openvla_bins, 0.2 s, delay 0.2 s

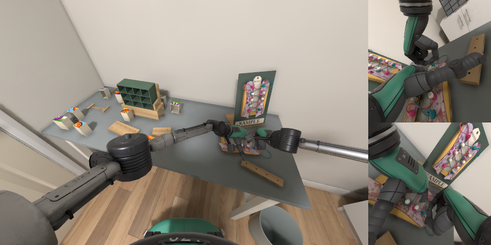R 346 107 585, 12 67 73, 21 -74 64, 0, tips 18 39 106, 19 50 108, 7 45 63, -10 43 56, -22 42 51. L 280 109 627, 27 62 73, -94 34 5, 48, tips 123 -7 35, 21 -96 125, 6 -44 74, -10 -40 66, -21 -39 60. Base. Head 0 41. Camera 537, 0 -69 -72

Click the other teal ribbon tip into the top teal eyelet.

129 129 130 128 128 128 0 128 128 128 128 128 128 128 128 128 128 128 128 128 128 128 128 128 128 128 128 128 127 128 128 128 128 128 128 128 128 128 128 128 128 128 128 128 128 128 128 128 128
